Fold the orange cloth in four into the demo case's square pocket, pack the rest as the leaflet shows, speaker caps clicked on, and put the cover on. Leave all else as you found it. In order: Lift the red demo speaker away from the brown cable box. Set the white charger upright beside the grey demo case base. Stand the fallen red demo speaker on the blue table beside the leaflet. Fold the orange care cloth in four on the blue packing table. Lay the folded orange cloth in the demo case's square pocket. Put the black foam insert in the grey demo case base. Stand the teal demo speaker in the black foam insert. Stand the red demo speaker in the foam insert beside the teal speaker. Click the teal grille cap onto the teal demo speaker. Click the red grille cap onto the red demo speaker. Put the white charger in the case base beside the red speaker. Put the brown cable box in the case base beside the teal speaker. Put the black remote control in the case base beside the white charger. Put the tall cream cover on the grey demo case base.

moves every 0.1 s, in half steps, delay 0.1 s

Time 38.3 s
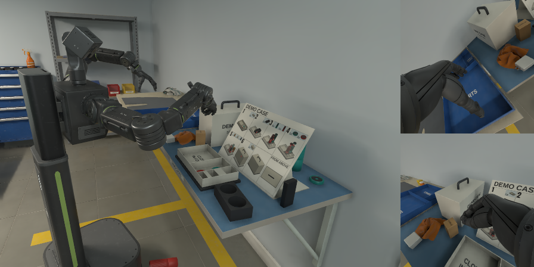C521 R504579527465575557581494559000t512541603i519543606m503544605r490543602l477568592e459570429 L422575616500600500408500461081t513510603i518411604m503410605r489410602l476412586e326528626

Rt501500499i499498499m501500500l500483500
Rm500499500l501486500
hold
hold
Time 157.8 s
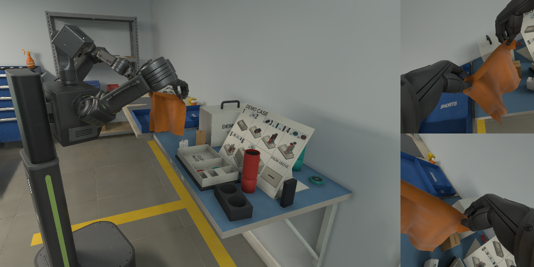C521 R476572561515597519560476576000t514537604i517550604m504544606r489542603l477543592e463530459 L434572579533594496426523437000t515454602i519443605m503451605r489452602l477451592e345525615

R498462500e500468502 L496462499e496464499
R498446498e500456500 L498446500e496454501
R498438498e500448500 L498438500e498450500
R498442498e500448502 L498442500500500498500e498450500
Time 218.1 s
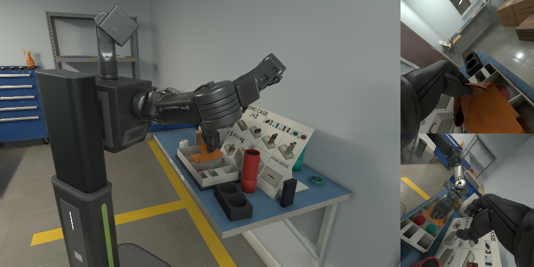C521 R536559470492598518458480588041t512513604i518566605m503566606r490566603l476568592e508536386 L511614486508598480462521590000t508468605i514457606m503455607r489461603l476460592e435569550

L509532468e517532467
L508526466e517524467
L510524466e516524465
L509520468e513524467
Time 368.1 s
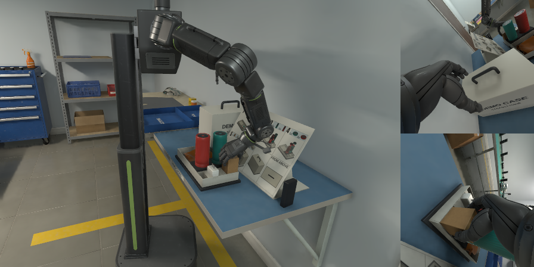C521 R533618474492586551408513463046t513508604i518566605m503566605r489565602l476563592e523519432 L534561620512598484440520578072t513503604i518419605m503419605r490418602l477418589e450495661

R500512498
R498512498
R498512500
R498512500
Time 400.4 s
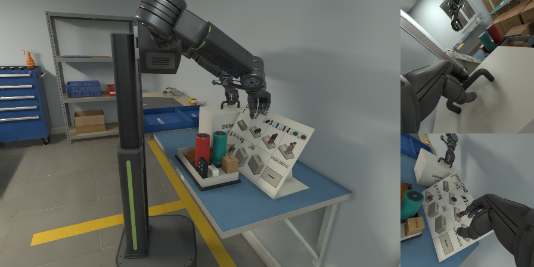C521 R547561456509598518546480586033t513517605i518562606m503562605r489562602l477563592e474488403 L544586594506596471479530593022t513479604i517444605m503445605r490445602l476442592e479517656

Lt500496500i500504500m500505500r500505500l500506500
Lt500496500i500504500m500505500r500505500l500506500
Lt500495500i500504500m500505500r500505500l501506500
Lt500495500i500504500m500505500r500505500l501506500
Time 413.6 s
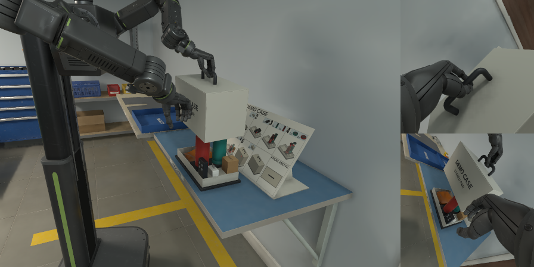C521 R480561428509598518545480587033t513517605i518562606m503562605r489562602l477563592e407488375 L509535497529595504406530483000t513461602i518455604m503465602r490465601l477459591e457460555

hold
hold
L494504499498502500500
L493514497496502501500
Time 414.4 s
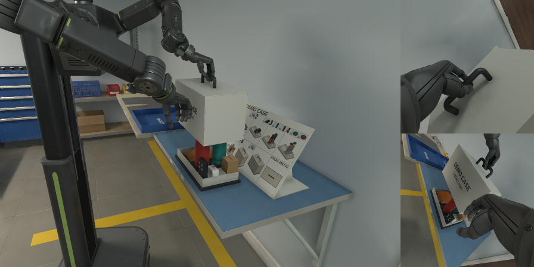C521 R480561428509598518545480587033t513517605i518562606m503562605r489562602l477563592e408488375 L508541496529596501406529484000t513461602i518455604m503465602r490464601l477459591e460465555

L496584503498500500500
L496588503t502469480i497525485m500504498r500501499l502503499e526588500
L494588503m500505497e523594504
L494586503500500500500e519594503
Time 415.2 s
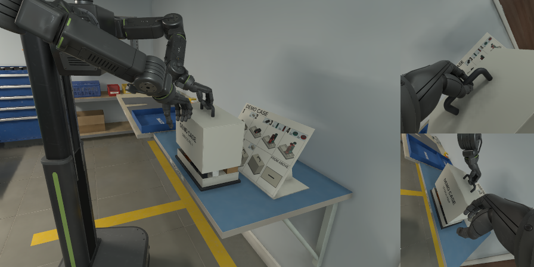C521 R480561428509598518545480587033t513517605i518562606m503562605r489562602l477563592e407488375 L508570496529596500405528484000t514461602i518455604m504465602r490465600l476460591e467493555

L494518501
L496504503m500504497r500500501
hold
hold
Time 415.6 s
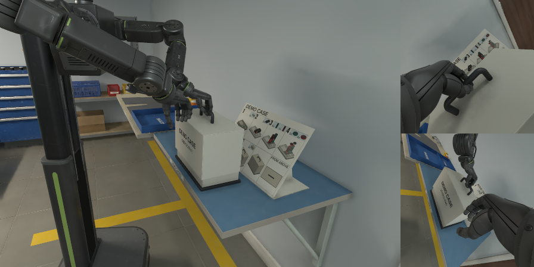C521 R480561428509598518545480587033t513517605i518562606m503562605r489562602l477563592e408488375 L508574496529596500405528484000t514462603i518455604m504465602r490465600l477460591e467496555

hold
Lm500505497r500501499
L498494502
L498496502
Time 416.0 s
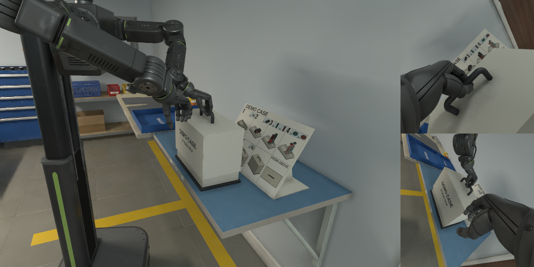C521 R480561428509598518545480587033t513517605i518562606m503562605r489562602l477563592e408488375 L508574496529596500405528484000t514462603i518455604m504465602r490465601l477460591e467496556

Lm500502499l503503499
L498496502500502500500
hold
L498498502i497526484m501501499l504504498
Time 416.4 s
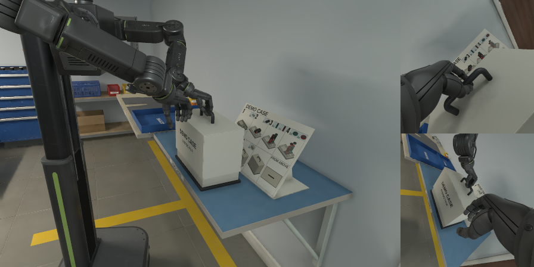C521 R480561428509598518545480587033t513517605i518562606m503562605r489562602l477563592e408488374 L508574496529596500405528485000t513461602i518455604m503465602r490465601l477460591e467496556

L498502502
L498508502
L496510503m500505497
L496510503
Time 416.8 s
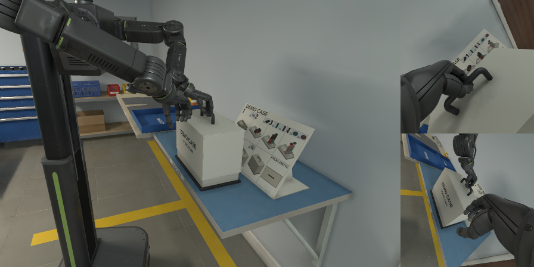C521 R480561428509598518545480587033t513517605i518562606m503562605r489562602l477563592e408488375 L509575496529596500405528485000t514462603i518455604m505464602r490465601l477460591e467498556

L496510503
L496508503i497526485m500503498
L496508503
L496508501e499526504
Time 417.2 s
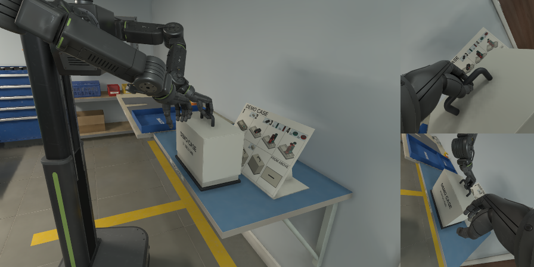C521 R480561428509598518545480587033t513517605i518562606m503562605r489562602l477563592e408488375 L509578496528596500405528485000t514462603i518455604m504465602r490465601l477460591e467500555

L496510501e499528504
L496510503e499528504
L497510505
L496510503
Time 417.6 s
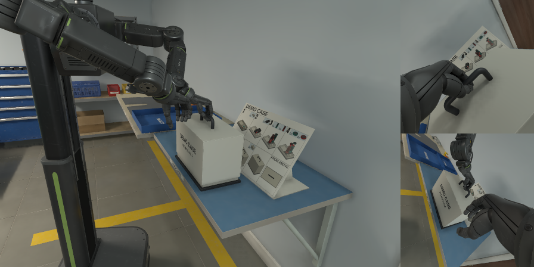C521 R480561428509598518545480587033t513517605i518562606m503562605r489562602l477563592e407488375 L509580496529596500405528485000t514462603i518455605m504465602r490465601l477460591e466504556

L496510503
L496510501
L496510503
L496508503
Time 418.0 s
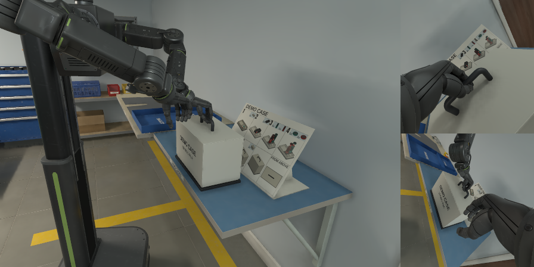C521 R480561428509598518545480587033t513517605i518562606m503562605r489562602l477563592e407488375 L509583496529596500405528485000t514462603i518455605m504465602r490465601l477460591e466506556

L496508503
L496508501
L496494501
hold
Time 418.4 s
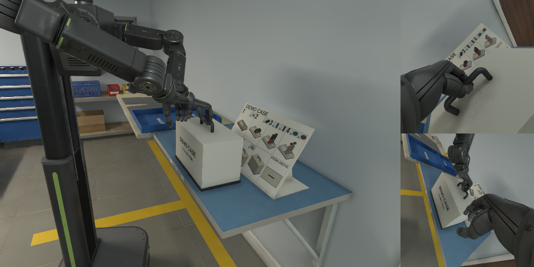C521 R480561428509598518545480587033t513517605i518562606m503562605r489562602l477563592e407488375 L509584497529596500405528485000t514461603i518455605m504465602r490465601l477460591e466507556

L498492498
hold
hold
hold
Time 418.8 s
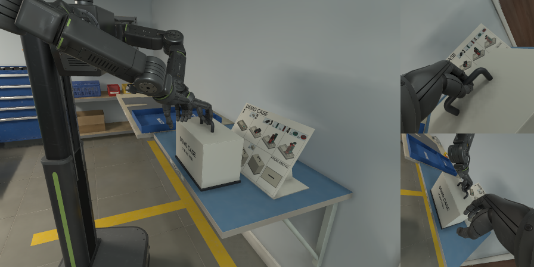C521 R480561428509598518545480587033t513517605i518562606m503562605r489562602l477563592e407488375 L509584496529596500405528485000t514462603i518455605m504465602r490465601l477460591e466507556

hold
L496498501
L496500501t503468479i497527483
L496504501
L496506501
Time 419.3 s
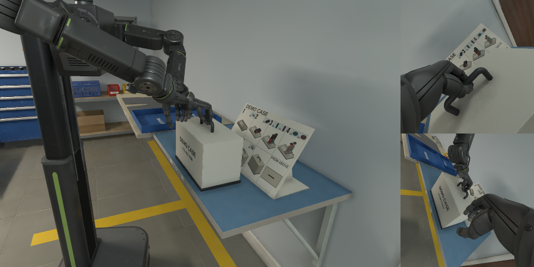C521 R480561428509598518545480587033t513517605i518562606m503562605r489562602l477563592e407488375 L509584496529596500405528485000t514461603i518455605m504465602r490465601l477460591e466507556

L496508499
L496508499
L498496500500500500500
Lt503469480m500504498r501503499l504504498
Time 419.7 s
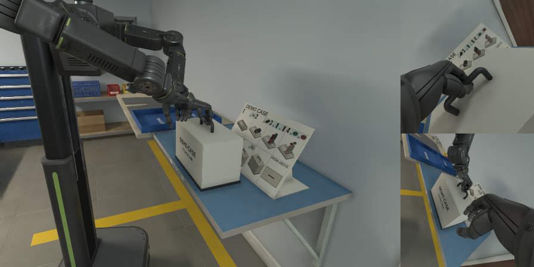C521 R480561428509598518545480587033t513517605i518562606m503562605r489562602l477563592e408488375 L509585497529596500405529485000t514461602i518455605m504465602r490465601l477461591e466508556

L498496498
Lm500502499
Lm500500501
hold
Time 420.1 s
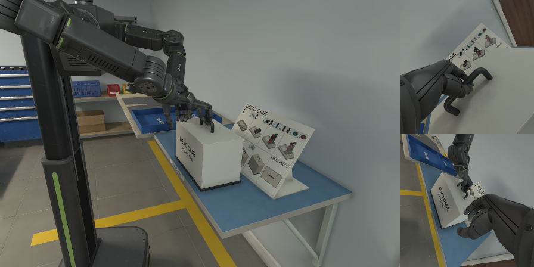C521 R480561428509598518545480587033t513517605i518562606m503562605r489562602l477563592e407488375 L509584497529596499405528485000t514461603i518456604m504465603r490466601l477461591e466508556

L496496503m500502499r501502498
hold
hold
Lm501500500r500501499
Lt503470481i497525485l503504498
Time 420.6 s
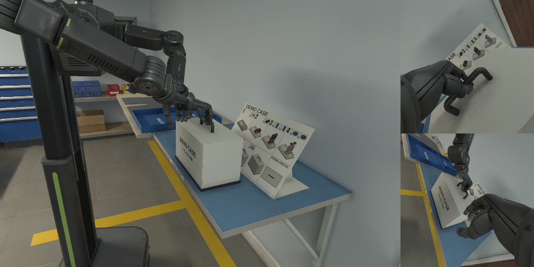C521 R480561428509598518545480587033t513517605i518562606m503562605r489562602l477563592e407488375 L509584497529596499405528485000t514461603i518456604m504465603r491466600l477461591e466507557

L498498500t501484493i499513494m500500499l502502499
Lt499500500i500501500m499501500r501500500l500499500
Lt499501500i499499500m499500500r500499500
Lt498501499i497498500m500498500r500498500l499498500
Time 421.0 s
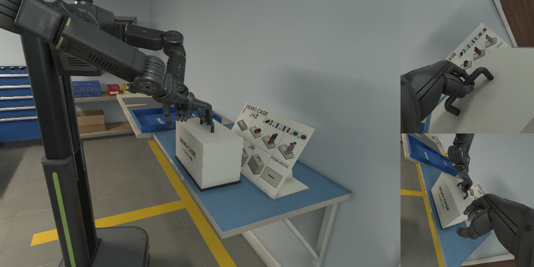C521 R480561428509598518545480587033t513517605i518562606m503562605r489562602l477563592e407488375 L509584497529596499405528485000t515464603i519454605m504465603r491466600l477460591e466508556

Lt499501499m500497500r500497500l499498500
Lt499502499i499498499m500495500r500496501l500497500
L496498503t499510501i500490500m499483503r500485502l500488501
Lt499517502i499483500m499480503r499477503l500483501
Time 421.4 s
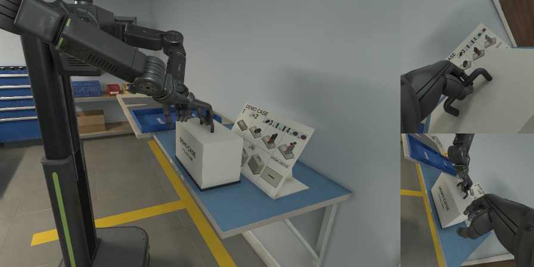C521 R480561428509598518545480587033t513517605i518562606m503562605r489562602l477563592e407488375 L509584496529596500405528485000t514467602i518450605m503458603r491459601l476455591e466508556

Lt499517502m500480502r499482501l500481500
Li500493500m500487501
Lr499493500l501493500
Lt500503500
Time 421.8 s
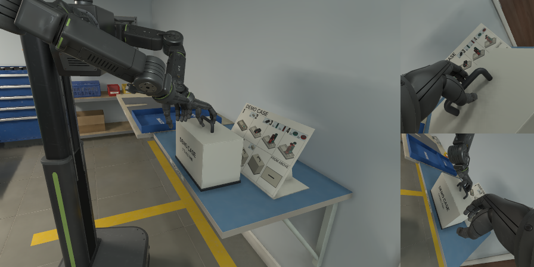C521 R480561428509598518545480587033t513517605i518562606m503562605r489562602l477563592e407488375 L509584497529596500405528485032t513483604i518436605m503439605r490441602l476437592e466508556

hold
hold
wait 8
L496486501
L496464501
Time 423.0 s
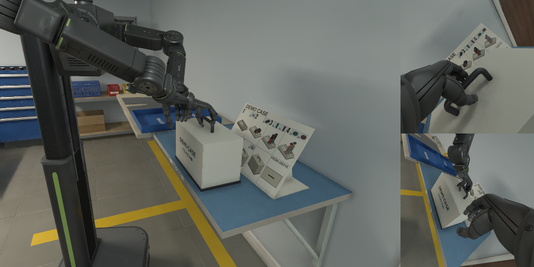C521 R480561428509598518545480587033t513517605i518562606m503562605r489562602l477563592e407488375 L509584496529596500405528485035t513485604i518436605m503437605r490437602l477435592e466507557

L496448501
L498444500e503462508
L498456502
L498474502
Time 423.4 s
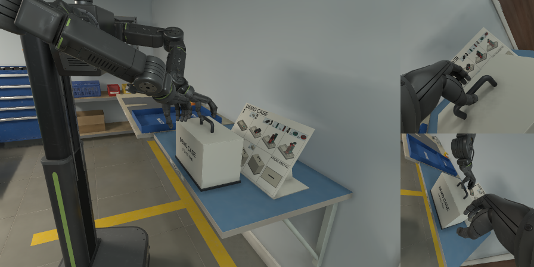C521 R480561428509598518545480587033t513517605i518562606m503562605r489562602l477563592e407488375 L509576496529596500405528485035t513485604i518437605m503437605r490437602l477435592e467502558

hold
hold
hold
L495464509500504500500
L489434520500510502500
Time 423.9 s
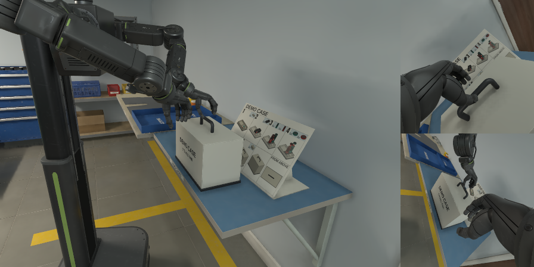C521 R480561428509598518545480587033t513517605i518562606m503562605r489562602l477563592e408488375 L509574496529596500405528485035t513485604i518437605m503437605r490437602l477435592e467500559

L475422555500522502500e491430581
L461438592500530502500e479426615
L449460620503536504500
L445476629503536504500
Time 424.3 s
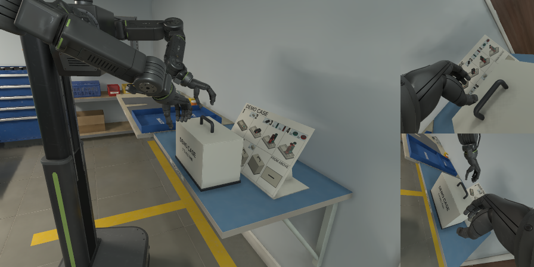C521 R480561428509598518545480587033t513517605i518562606m503562605r489562602l477563592e407488375 L506564503528596497404528495035t513485604i518437605m503437605r490437602l477435592e465491570

L448484614503530504500e443468631
L456486591500522502500e443486609
L473490553500512502500e462494565
L486494525500506502500e479500534
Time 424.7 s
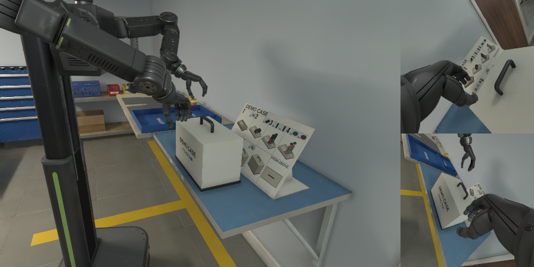C521 R480561428509598518545480587033t513517605i518562606m503562605r489562602l477563592e407488375 L496560524526596493405526514035t513485604i518437605m503437605r490437602l477435592e454485597

hold
hold
L498500502
hold
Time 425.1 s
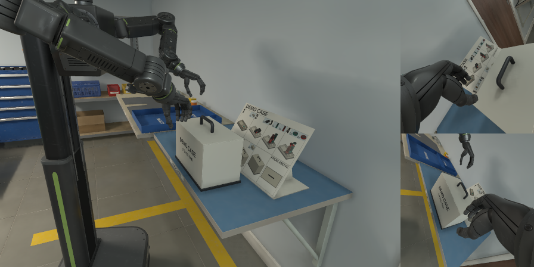C521 R480561428509598518545480587033t513517605i518562606m503562605r489562602l477563592e407488375 L495559525525597492405526516035t513485604i518437605m503437605r490437602l477435592e453485598

hold
L497500505
L499500504
hold
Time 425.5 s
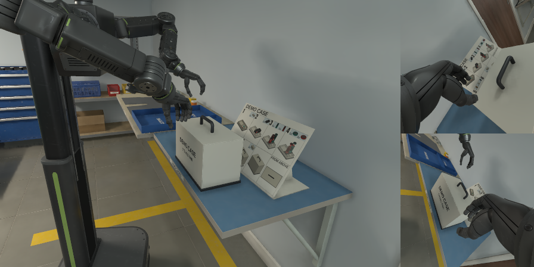C521 R480561428509598518545480587033t513517605i518562606m503562605r489562602l477563592e407488375 L495559526525597492405526516035t513485604i518437605m503437605r490437602l477435592e453485598

hold
hold
hold
hold
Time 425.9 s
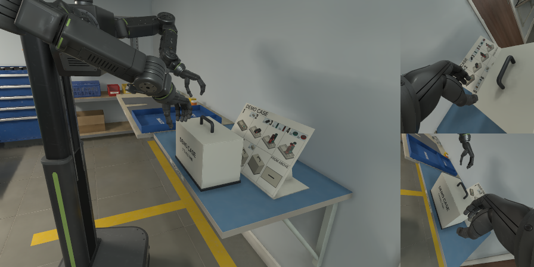C521 R480561428509598518545480587033t513517605i518562606m503562605r489562602l477563592e407488375 L495559526525597492405526516035t513485604i518437605m503437605r490437602l477435592e453485598

hold
hold
hold
hold
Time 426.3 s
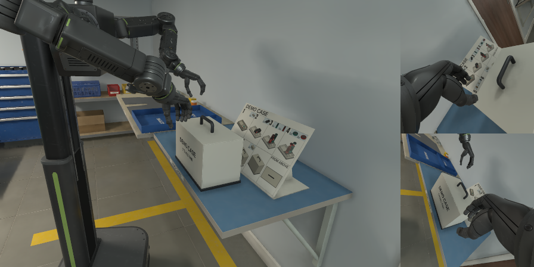C521 R480561428509598518545480587033t513517605i518562606m503562605r489562602l477563592e407488375 L495559526525597492405526516035t513485604i518437605m503437605r490437602l477435592e453485598

hold
hold
hold
hold
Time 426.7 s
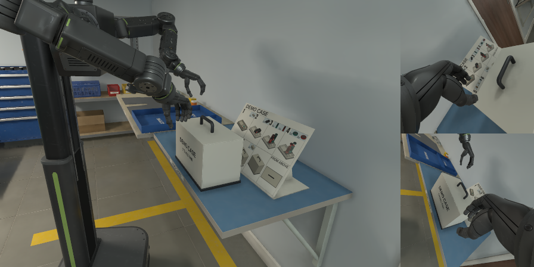C521 R480561428509598518545480587033t513517605i518562606m503562605r489562602l477563592e407488375 L495559526525597492405526516035t513485604i518437605m503437605r490437602l477435592e453485598

done
